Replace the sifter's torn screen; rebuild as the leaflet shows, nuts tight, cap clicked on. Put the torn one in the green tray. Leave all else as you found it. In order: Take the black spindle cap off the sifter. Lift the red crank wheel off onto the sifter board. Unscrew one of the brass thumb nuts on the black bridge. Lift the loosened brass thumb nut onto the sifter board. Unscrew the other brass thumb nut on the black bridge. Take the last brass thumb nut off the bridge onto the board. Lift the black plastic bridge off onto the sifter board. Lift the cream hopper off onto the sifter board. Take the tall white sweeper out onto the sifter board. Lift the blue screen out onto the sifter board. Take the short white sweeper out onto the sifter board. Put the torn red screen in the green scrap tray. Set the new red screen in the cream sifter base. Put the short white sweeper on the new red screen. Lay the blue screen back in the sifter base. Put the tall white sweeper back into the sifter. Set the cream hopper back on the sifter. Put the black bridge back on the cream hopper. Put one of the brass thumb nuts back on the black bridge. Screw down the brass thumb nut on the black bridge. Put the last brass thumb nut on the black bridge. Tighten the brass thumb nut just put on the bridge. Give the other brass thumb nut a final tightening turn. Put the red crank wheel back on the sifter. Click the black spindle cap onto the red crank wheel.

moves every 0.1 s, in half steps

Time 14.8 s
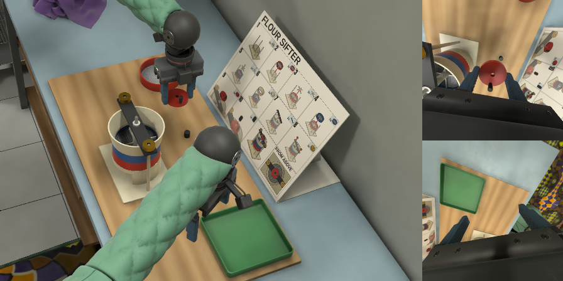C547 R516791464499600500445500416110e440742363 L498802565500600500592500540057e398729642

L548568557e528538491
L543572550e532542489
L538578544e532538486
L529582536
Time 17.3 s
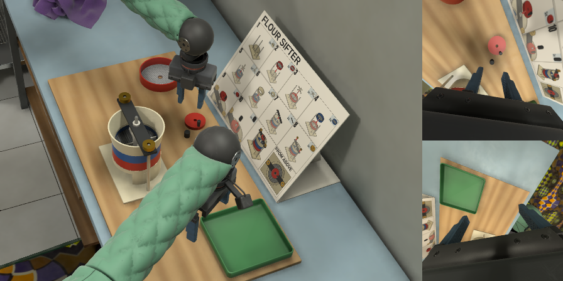C547 R516791464499600500445500416110e440742363 L505809568500600500591500459042e402736642

L459430416500602500500e522484476
L458438414500600500500e524486475
L456446411500600500500e530486467
L456452408500598500500e532488466
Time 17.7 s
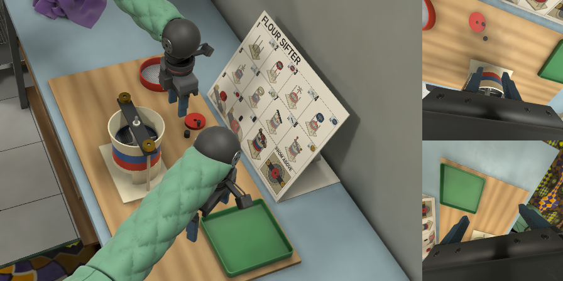C547 R516791464499600500445500416110e440742363 L497797550500600500538500408042e405731638

L455456404500600500500e537492462
L453462403500600500500e540496460
L453468403498600501500e540496457
L454474405498596501500e544500455
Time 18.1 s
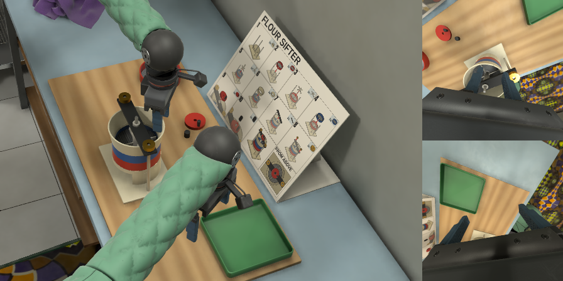C547 R516791464499600500445500416110e440742363 L488789529500600500465500406042e410728631

L460488417500582500500e540504460
L471502442500562500500e535510466
L480508463498540501500e526512475
L492502486498516501500e516510485
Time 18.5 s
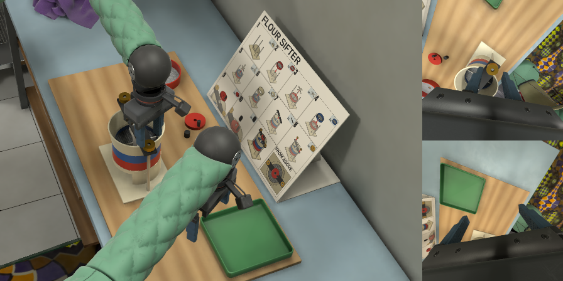C547 R516791464499600500445500416110e440742363 L483790518500600500431500428042e416728626

hold
hold
hold
L496516498
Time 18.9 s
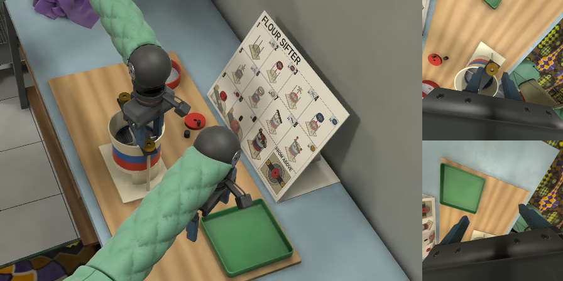C547 R516791464499600500445500416110e440742363 L483790518500600499431500428042e416728626

L497532500
L498532501
L497520500
L496508498
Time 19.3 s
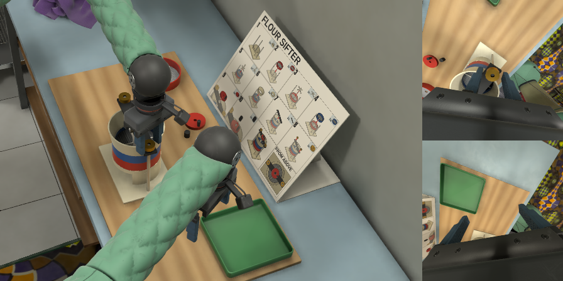C547 R516791464499600500445500416110e440742363 L482797518500600500431500428042e417732626

hold
hold
L499496498502500499460
L499496498502500499460
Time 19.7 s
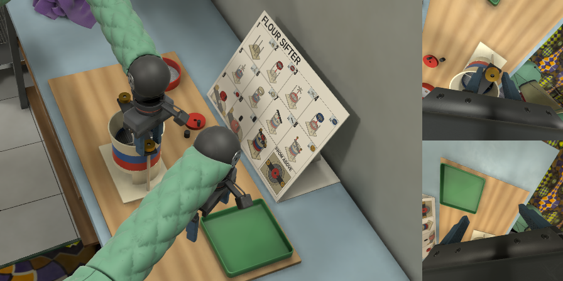C547 R516791464499600500445500416110e440742363 L482797518500600500431500428040e417732626

L499496498500500500460
L499496498500500500471
hold
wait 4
L498496497500486500500
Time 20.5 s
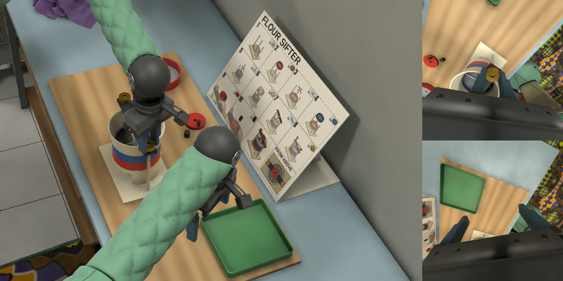C547 R516791464499600500445500416110e440742363 L482797518500600500431500428027e417732626

L496496498500470500500e507496490
L496496498500458500500
L496496498500448500500
L496496498500424500500e506488488
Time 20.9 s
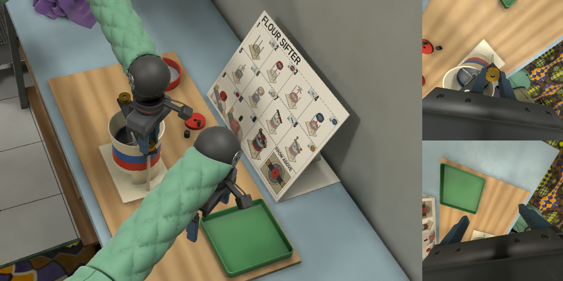C547 R516791464499600500445500416110e440742363 L482797518500600500449500414027e416730626

L496496498500400500500
L496496498500392500500e506486485
L497496500500390500500e505480484
L497496500500388500500
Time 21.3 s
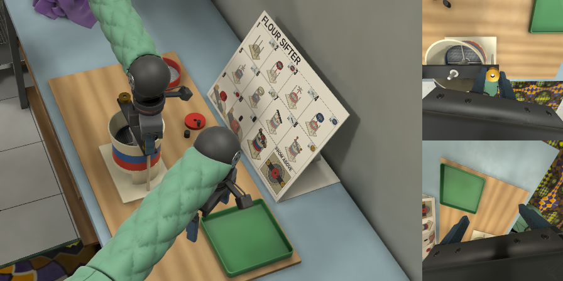C547 R516791464499600500445500416110e440742363 L482797518500600500528500404027e415725625

L497496500500388500500e505484486
L497496500500390500500
L496496498500392500500e506480481
L497496500500392500500
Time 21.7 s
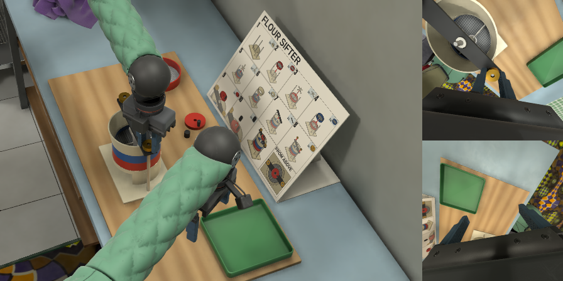C547 R516791464499600500445500416110e440742363 L482797518500600500590500456027e414720623

L496496498500392500500e506478481
L497496500500388500500
L496496498500390500500e504476479
L496496498500388500500e502472476
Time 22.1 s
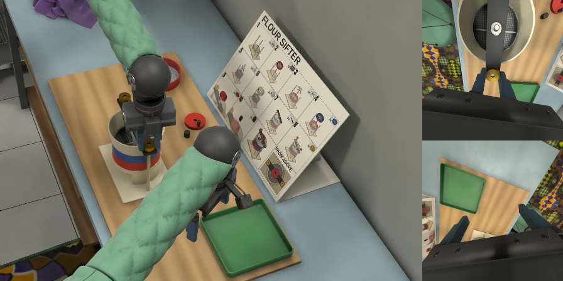C547 R516791464499600500445500416110e440742363 L482796518500600500597500525027e413714621

L496496498500390500500
L496496498500390500500e505474476
L496496498500390500500
L496496498500390500500e503470470
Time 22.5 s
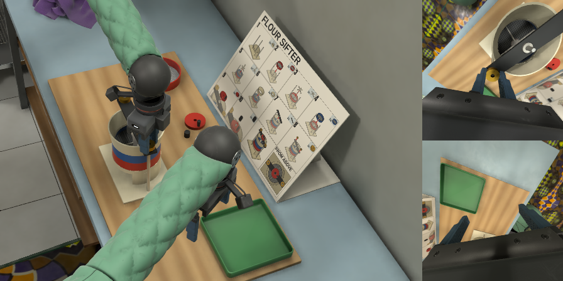C547 R516791464499600500445500416110e440741363 L483796518500600500538500592027e411706618

L496496498500390500500
L496496498500388500500e502466466
L496496498500388500500
L496496498500390500500e502464463
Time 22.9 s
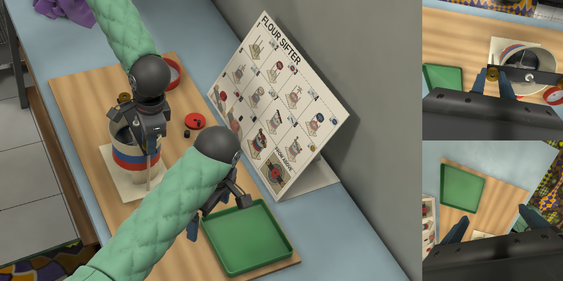C547 R516791464499600500445500416110e440742363 L482796518500600500458500591027e409698613

L496496498500392500500e502462459
L496496498500390500500e501460454
L496496498500392500500
L496496498500390500500e502462449
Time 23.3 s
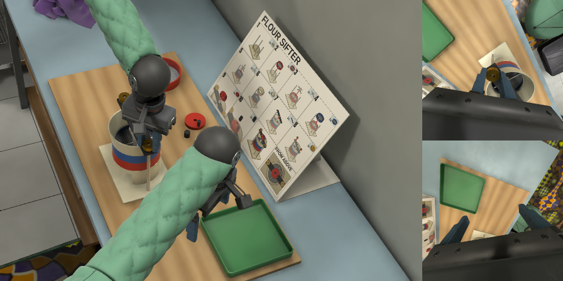C547 R516791464499600500445500416110e440742363 L482796518500600500409500541027e406688605

L496496498500396500500
L496496498500434500500e506478461
hold
L496496498500498500500
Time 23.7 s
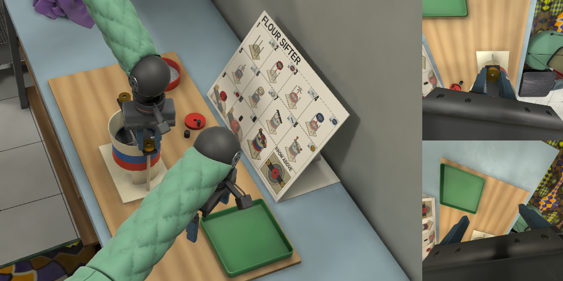C547 R516791464499600500445500416110e440742363 L482796518500600500402500482027e403680599

hold
L496496498500500500511
hold
hold
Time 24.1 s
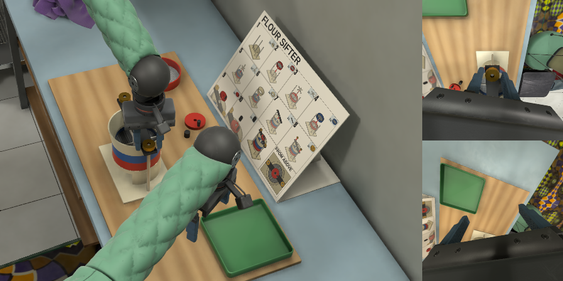C547 R516791464499600500445500416110e440742363 L482796518500600500402500482038e403680599

L499496498500502500500
L499498498500510500500
L497498500500548500500e530554530
L497498500500588500500e538584557
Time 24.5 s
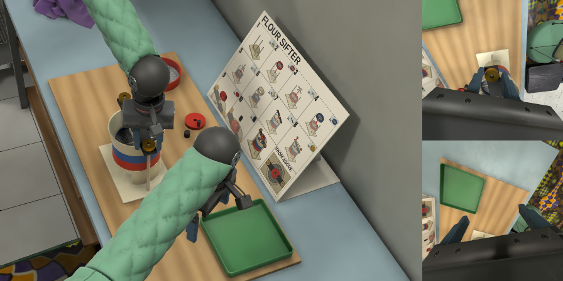C547 R516791464499600500445500416110e440742363 L482796518500600500400500507038e405684602

L500500503500606500500
L498498501500610500500e531566534
L497496500500614500500e528558524
L496496498500610500500e527554520
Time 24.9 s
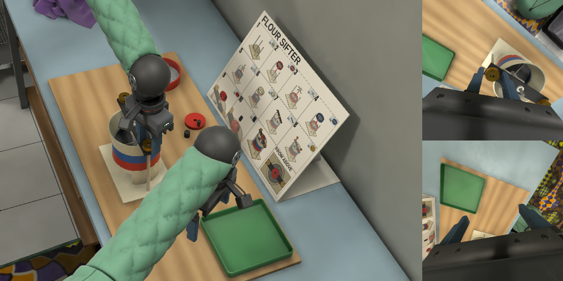C547 R516791464499600500445500416110e440742363 L482796519500600500438500578038e408697613

L496496498500612500500e526552518
L498498497500610500500
L499500498500610500500e524548509
L499498498500610500500
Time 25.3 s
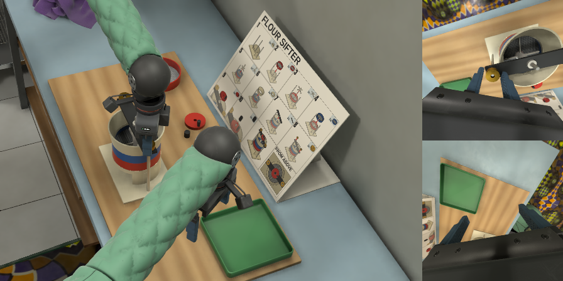C547 R516791464499600500445500416110e440742363 L482796518500600500516500599038e411707618

L497496500500612500500e522542506
L497498500500612500500
L498496497500612500500e521538502
L498498497500612500500
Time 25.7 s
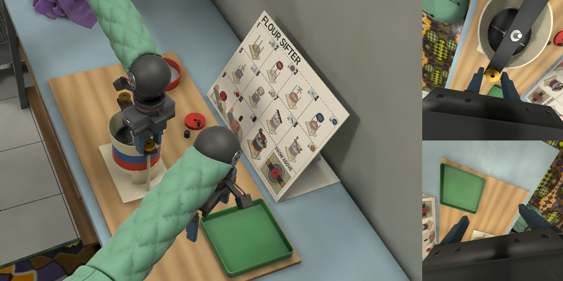C547 R516791464499600500445500416110e440741363 L482796518500600500584501554038e413714621

L498498497502614499500e518536501
L497498500500612500500e517532500
L496496498500614500500
L499496498500614500500e517534500
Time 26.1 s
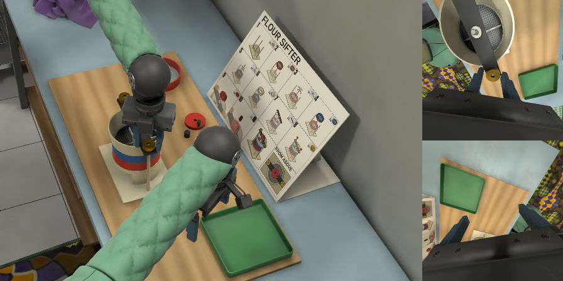C547 R516791464499600500445500416110e440741363 L482796518500600500596500473038e414720624

L499498498500612500500
L498496497500610500500e516530498
L496498498500612500500
L498496497499604498500e513526498
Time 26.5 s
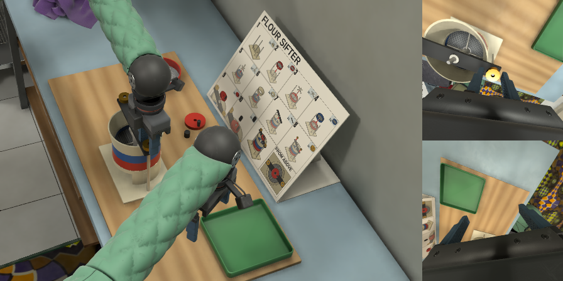C547 R516791464499600500445500416110e440741363 L482796519500600500545500411038e416726625

L499498498499564498500
hold
hold
L498498497500500500462
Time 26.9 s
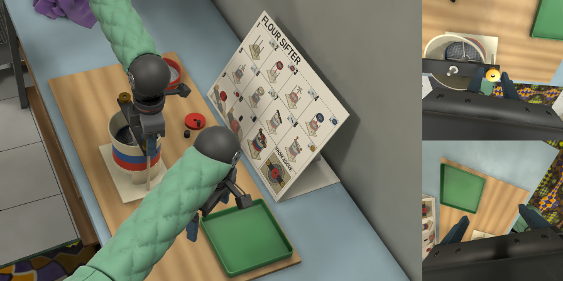C547 R516791464499600500445500416110e440742363 L482796518500600500528500404038e416727626

hold
hold
hold
L497496500502492499500
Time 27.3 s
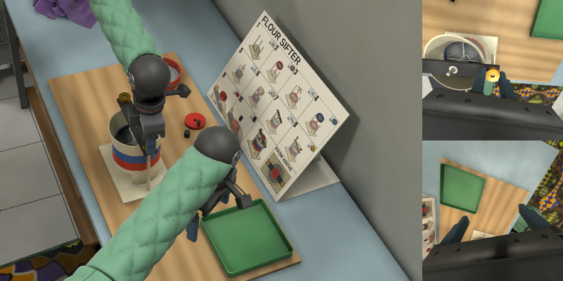C547 R516791464499600500445500416110e440742363 L482796518500600500528500404028e416727625

L497496500502454499500
L496496498500412500500e506488488
L496496498500392500500
L496496498500390500500e505480484
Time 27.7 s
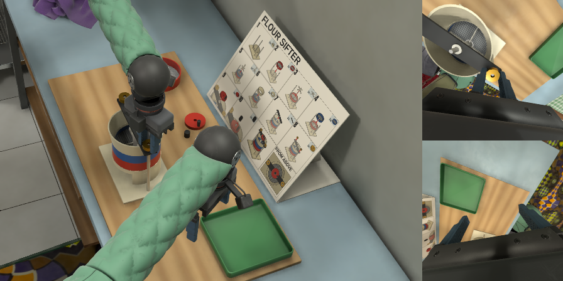C547 R516791464499600500445500416110e440741363 L482796518500600500580500440027e415724625

L496496498500390500500
L496496498500388500500e504480485
L497496500500388500500e504478482
L496496498500388500500e506478481
